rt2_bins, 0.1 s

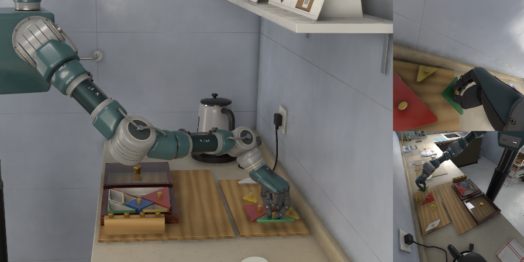R 645 -373 59, 1 1 -100, 71 -70 0, 5, tips 14 35 125, 24 56 126, 6 55 125, -10 40 60, -21 39 54. Base. Camera -150 -1790 744, 35 90 -27, 93 -36 2

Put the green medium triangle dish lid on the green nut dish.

0 128 128 128 128 128 128 255 128 128 128 128 128 128 128 128 128 128 128 128 128 128 128 128 128 128
